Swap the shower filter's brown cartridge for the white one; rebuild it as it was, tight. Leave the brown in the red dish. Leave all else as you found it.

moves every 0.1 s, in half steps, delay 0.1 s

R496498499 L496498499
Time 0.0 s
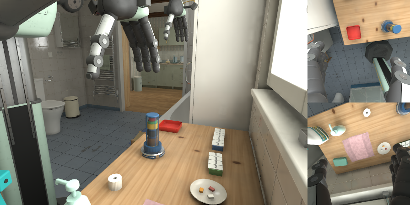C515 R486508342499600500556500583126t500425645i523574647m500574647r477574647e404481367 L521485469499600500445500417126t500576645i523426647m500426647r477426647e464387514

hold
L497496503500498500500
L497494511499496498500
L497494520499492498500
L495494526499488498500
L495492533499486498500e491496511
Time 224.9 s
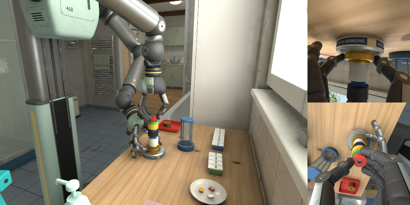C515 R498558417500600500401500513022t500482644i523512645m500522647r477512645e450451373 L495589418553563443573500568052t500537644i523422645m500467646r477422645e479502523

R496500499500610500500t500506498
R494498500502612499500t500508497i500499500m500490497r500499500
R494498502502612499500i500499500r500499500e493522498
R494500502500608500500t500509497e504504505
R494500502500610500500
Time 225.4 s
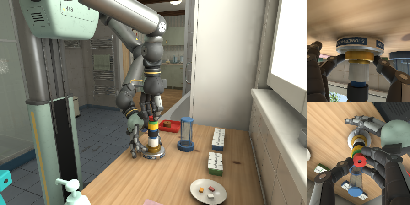C515 R497558416500600500460500592022t500481645i523513645m500521647r477513645e446458371 L495590418553563443573500568052t500537644i523422645m500467646r477422645e479502523

R495498504500610500500t500508497e503498503
R495498504502612499500t500507498
R495498504502608499500m500491498e502496501
R497498503500610500500i500501500r500501500
R497498505500608500500t500506498e506496507
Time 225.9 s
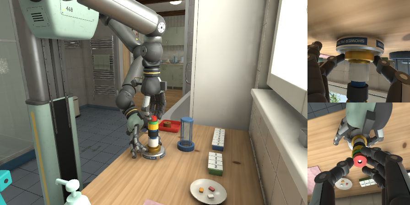C515 R497558416500600500558500581022t500482645i523513645m500522647r477513645e446458371 L495589418553563443573500568052t500537644i523422645m500467646r477422645e479502523

R497500505502612499500m500492497
R499500504502610499500t500505498m500491497e503496503
R499498504500604500500t500506498
R499498504500596500500t500507498e499510502
R501500504500576500500t500509497i500499500m500490497r500499500
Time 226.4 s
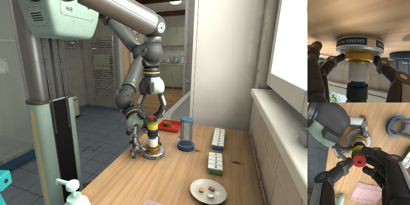C515 R496558416500600500600500495022t500481645i523514645m500521647r477514645e446458372 L495589418553563443573500568052t500537644i523422645m500467646r477422645e479502523

R501498504500554500500t500510497i500498500
R501498502500528500500r500498500
Ri500499500r500499500
Rt500508497
Rt500507498i500501500m500492498r500501500
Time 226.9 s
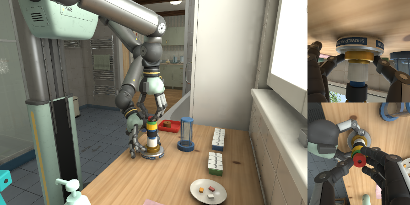C515 R496558416499600500593501462022t500481645i523512645m500521647r477512645e446461372 L494589418553563443573500568052t500537644i523422645m500467646r477422645e479502523

Rt500505498m500494498
Rt500502500m500498500
R502496501t500500499m500501500
Rt500499500
R503498503501496498500i500501500m500501500r500501500
R504498501499480498500i500502500m500502500
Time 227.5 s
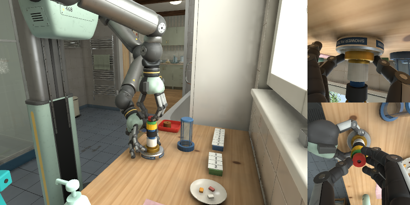C515 R496558417499600500593501462025t500479645i523513645m500522647r477513645e446461372 L494590418553563443573500568052t500537644i523422645m500467646r477422645e479502523

R504498499500460500500t500498500i500504500m500504500r500504500
R502498501500436500500t500495500i500509501m500507500r500509501
R502498499500416500500t500493499i500511501r500511501e509476503
R499498498500400500500t500493499m500503500r500510501
R498498499500392500500t500494499i500506501m500500499
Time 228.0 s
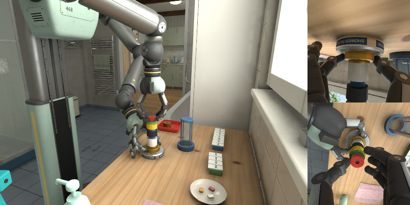C515 R497558417500600500600500507036t500473645i523520646m500527647r477520646e447458372 L494589418553563443573500568052t500537644i523422645m500467646r477422645e479502523

R496500501500390500500t500499500e512472507
R498498501499392498500t500501500
R498498501499388498500i500501500
R496498501498388501500t500502500
R496498501498388501500e515468514
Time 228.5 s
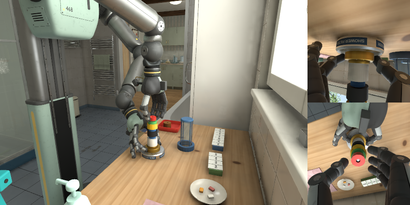C515 R497558417500600500546500589039t500470645i523526647m500527646r477526646e449450373 L495590418553563443573500568052t500537644i523422645m500467646r477422645e479502523

R498500501500392500500
R498498501500390500500
R498498501500390500500e513472515
R500498500500390500500
R498500501500392500500
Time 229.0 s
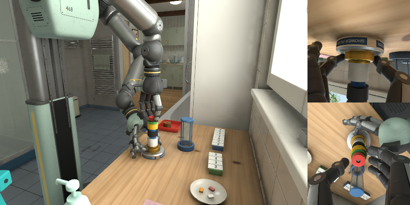C515 R497558417500600500447500585038t500471645i523527647m500527646r477526646e452442376 L495590418553563443573500568052t500537644i523422645m500467646r477422645e479502523

R498498501500392500500
R498498501499390498500e508482512
R498498501499388498500e501498504
R498498501500390500500e500508500 Le499504498
R498500501498390501500e504504505
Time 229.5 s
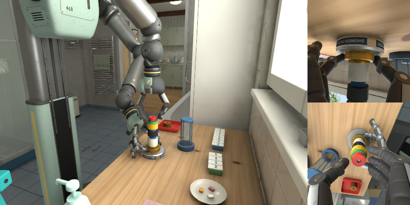C515 R497558417500600500400500508038t500471645i523527647m500527646r477526646e454437379 L495589418553563443573500568052t500537644i523422645m500467646r477422645e479502523

R498498501500392500500e503500503
R499498502500388500500e502504501
R498498501500388500500e503500503
R496500501500392500500e501504504
R498498501499390498500e499506498 Le498502501
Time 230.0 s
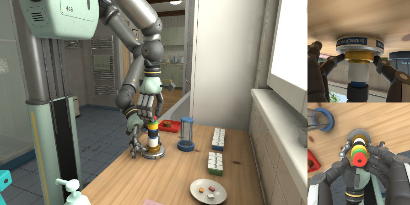C515 R497558417500600500451500413038t500471645i523527647m500527646r477526646e455437379 L495590418553563443573500568052t500537644i523422645m500467646r477422645e479502523

R498498501499396498500e500502500
R496498501500406500500
R496498501500428500500
R498498501500448500500
R498498501500472500500
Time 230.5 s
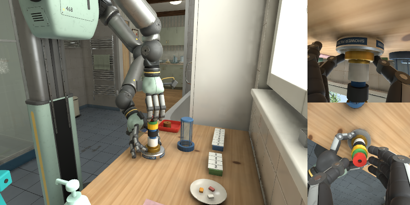C515 R497558417500600500537500407038t500471645i523527647m500527646r477526646e455435380 L495590418553563443573500568052t500537644i523422645m500467646r477422645e479502523

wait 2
R498500501500500500500
hold
Rt500501500i500498500m500499500r500499500
R498500501t500505500i500495500m500495500r500496500
R499502502t500508500m500492500r500492500
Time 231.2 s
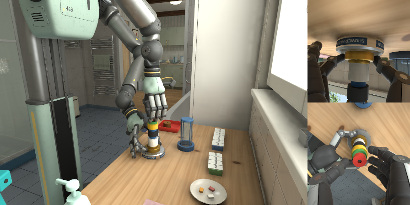C515 R497558417500600500548500412038t500472645i523526647m500527646r477526646e455434381 L495590418553563443573500568052t500537644i523422645m500467646r477422645e479502523

Rt500505500i500495500m500494500r500496500
Rt500505500i500495500m500496500r500496500
Rt500505500i500495500m500501500r500496500
R498498501500504500500t500503500i500499500m500498500r500499500
R498498501500518500500t500510496i500496498m500494498r500496498
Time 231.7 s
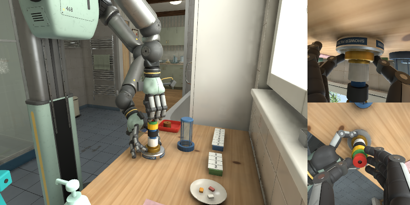C515 R497558417500600500548500412026t500479645i523519647m500523647r477519646e456435381 L495590418553563443573500568052t500537644i523422645m500467646r477422645e479502523

R498498501500538500500t500518492i500492497m500488497r500492497
R500498500500564500500t500522489i500490496m500486495r500489496
R500498500500586500500i500492497m500485495
R501498498500598500500t500520491i500493498m500482495r500493498
R501498496500606500500t500517493i500496500
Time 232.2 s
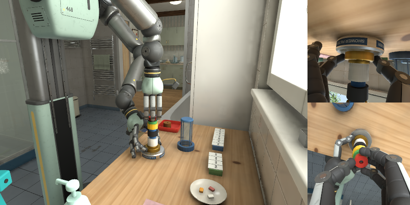C515 R497558418500600500495500400021t500485643i523509643m500524647r477509642e454439378 L495589418553563443573500568052t500537644i523422645m500467646r477422645e479502523

R501498496500610500500t500515494i500499501r500499501
R498498494500612500500t500512495i500502501m500484496r500502501
R497498497500610500500t500510496i500503501m500486496r500504502
R497500497500610500500t500507498i500505502m500488497r500505502
R495500497500608500500t500504499i500505502m500490498r500505502
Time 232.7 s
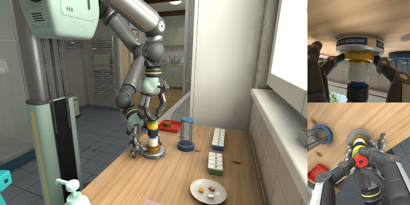C515 R498558417500600500412500453021t500484644i523509644m500524647r477509643e451448375 L495589418553563443573500568052t500537644i523422645m500467646r477422645e479502523

R494498500500608500500t500503499i500505502m500491498r500504502e493524496
R494500500500610500500t500503499i500504501m500492498r500504501
R494500502500610500500t500503499
R495500504502612499500i500502500m500494498
R497500503502612499500t500505498m500494498
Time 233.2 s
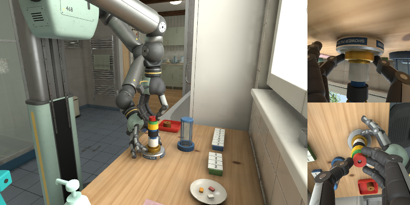C515 R498558416500600500414500551023t500481645i523515646m500521647r477514645e448455372 L495590418553563443573500568052t500537644i523422645m500467646r477422645e479502523

R497500503500612500500t500508497i500499500m500493498r500499500e499512502
R497500503500610500500t500510496i500498499m500492498r500498499e501502502
R497498505500608500500t500511496i500497499m500491498r500497499e504502505
R497498505500610500500e501502504
R498500507502608499500e503500503
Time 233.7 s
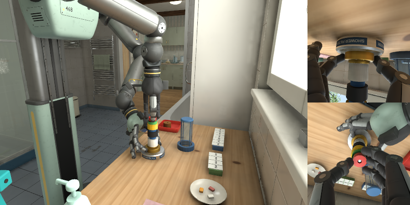C515 R497558416500600500500500600022t500481644i523513645m500521647r477513645e446458372 L495589418553563443573500568052t500537644i523422645m500467646r477422645e479502523

R500500506502612499500e501502502
R500498508500610500500t500510496e504500505
R500500508500610500500e504502505
R502500508501610498500t500509497i500501500r500501500e503500503
R502498506501608498500m500492498e501504502
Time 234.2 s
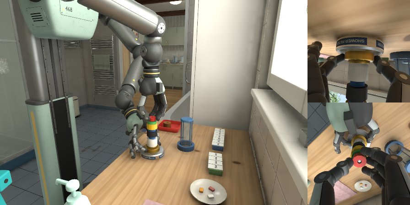C515 R496558416499600500581501559022t500481644i523513645m500521647r477512645e447458372 L494589418553563443573500568052t500537644i523422645m500467646r477422645e479502523

R504500505500604500500e504500505
R504500505500596500500t500511496i500499500r500499500e506498507
R504498505500574500500m500492497
R504500505501554498500t500512496
R506500505501528498500
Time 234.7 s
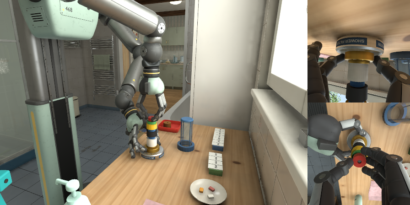C515 R496558416499600500597501474022t500481644i523513645m500521647r477512645e447459372 L494589418553563443573500568052t500537644i523422645m500467646r477422645e479503523

Rt500511496
R503500503500500500500t500510497
Ri500501500r500501500
R505498503t500507497m500494498
Rt500503499i500501500m500498500r500501500
R505496503t500500499m500501500
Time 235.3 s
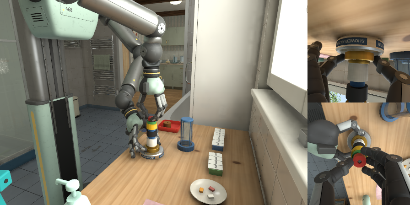C515 R496558417499600500593501462022t500481644i523513645m500521647r477512645e446460372 L494589418553563443573500568052t500537644i523422645m500467646r477422645e479503523

Rt500499500
R505498503499496498500i500501500m500501500r500501500
R505498503499480498500m500502500
R504498501499460498500t500499499i500504500m500504500r500504500
R504498501500434500500t500495499i500510501m500507500r500510501e510478505
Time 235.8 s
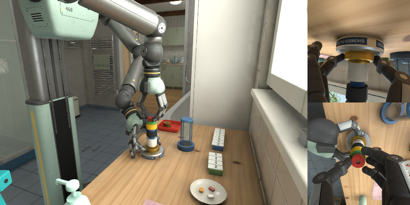C515 R497558417500600500596500471028t500477645i523514645m500522647r477513645e446459372 L494590418553563443573500568052t500537644i523422645m500467646r477422645e479503523

R502498501500414500500t500493499i500511501r500512501
R502498499499398498500t500493500i500510502m500503500r500510502
R498498501500392500500i500506501r500506501
R496498501500390500500t500499501m500499500r500503501e513470509
R498498501500388500500t500501500
